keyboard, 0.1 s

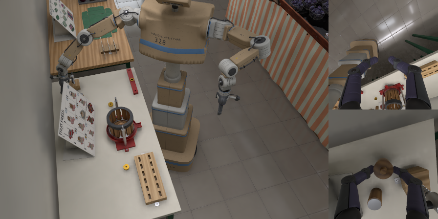R -694 1473 1386, -21 98 0, 2 0 100, 39, tips 0 -28 145, 0 28 146. L 325 1225 1013, 0 100 0, -23 0 -97, 24, tips 0 20 146, 0 -20 147. Base. Camera 1537, 1 77 64, 100 -1 0

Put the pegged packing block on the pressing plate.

R> a1 r18 s3 x15
